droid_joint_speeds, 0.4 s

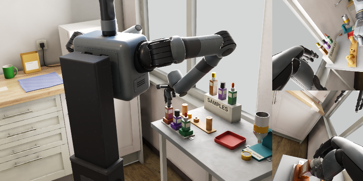R joints 81 50 -122 112 -1 -30 105, 482 -13 130, 4 5 -100, 77 64 6, 20, tips 17 28 123, 25 65 124, 6 64 124, -14 43 57. L joints 49 41 -26 70 97 -72 -56, 683 170 286, 8 -26 -96, -27 92 -27, 96, tips 17 13 122, 29 -106 123, 6 -107 125, -18 -107 121. Torso joints 839. Camera -948 -857 898, 74 55 -38, 58 -82 -6

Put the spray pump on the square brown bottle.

[-0.24, -0.53, 0.42, 0.07, 0.99, -1.85, 0.98, 0.94, 0.000, 0.000, 0.000, 0.000, 0.000, 0.000, 0.000, 0.000, 0.000, 0.000, 0.000, 0.000, 0.00, 0.00, 0.00, 0.00, 0.00, 0.00, 0.00, 0.00, 0.000, 0.000, 0.000, 0.000, 0.000, 0.000, 0.000, 0.000, 0.000, 0.000, 0.000, 0.000, 0.002]
